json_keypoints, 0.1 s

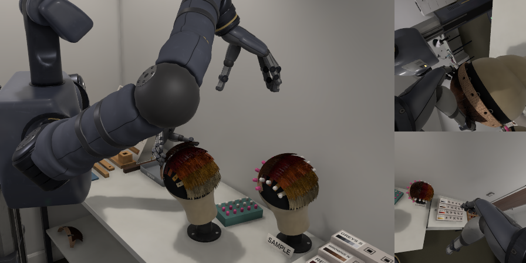R 487 -148 618, 0 0 -100, 100 0 0, 96, tips 15 -12 123, 21 106 124, 4 106 125, -13 107 122, -28 104 102. L 407 218 298, 49 -81 -32, 87 44 21, 96, tips 15 24 116, 22 -120 116, 4 -117 119, -12 -112 119, -28 -108 100. Base. Camera 189 -1001 849, 20 91 -36, 98 -21 3
{"right": {"points": [487.2, -148.2, 738.4, 429.1, -148.1, 618.4, 545.1, -148.3, 618.3], "thumb": [14.9, -12.0, 123.1], "index": [21.1, 105.6, 124.2], "middle": [3.9, 106.3, 125.3], "ring": [-12.5, 106.7, 121.6], "little": [-28.1, 104.4, 102.2]}, "left": {"points": [348.0, 314.9, 335.7, 457.4, 243.3, 309.9, 356.5, 191.8, 285.1], "thumb": [15.3, 23.8, 116.5], "index": [21.7, -120.2, 116.4], "middle": [4.4, -117.3, 118.6], "ring": [-12.4, -112.2, 118.7], "little": [-27.5, -108.4, 99.5]}, "base": [0.0, 0.0, 0.000]}

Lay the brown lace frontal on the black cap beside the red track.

{"right": {"points": [487.2, -148.3, 738.3, 429.0, -148.2, 618.4, 545.0, -148.3, 618.3]}, "left": {"points": [349.3, 312.9, 334.4, 458.8, 241.3, 308.7, 357.8, 189.9, 283.9], "thumb": [13.5, 21.4, 117.1], "index": [20.1, -104.9, 122.4], "middle": [5.1, -112.1, 119.8], "ring": [-12.5, -112.9, 118.5], "little": [-27.8, -109.5, 98.4]}}
